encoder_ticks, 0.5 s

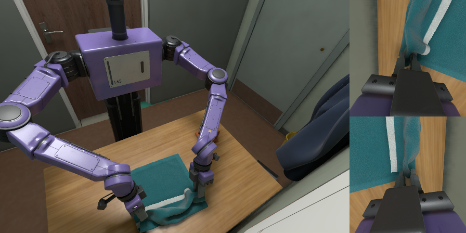R joints 91 39 67 88 -87 -54 -22, 618 -160 887, 37 17 -91, 93 0 37, 18. L joints 81 23 81 71 -88 -63 -21, 655 74 887, 37 -18 -91, -93 0 -37, 19. Torso joints 798. Base. Camera 812 -199 1597, -58 40 -71, 50 86 8
3078,2492,2814,3045,1056,1436,1794,18,2972,2313,2964,2857,1043,1336,1809,19,798,0,0,2048

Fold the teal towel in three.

3133,2524,2813,3109,1085,1393,1823,48,3015,2348,2968,2930,1066,1291,1853,48,797,0,0,2048
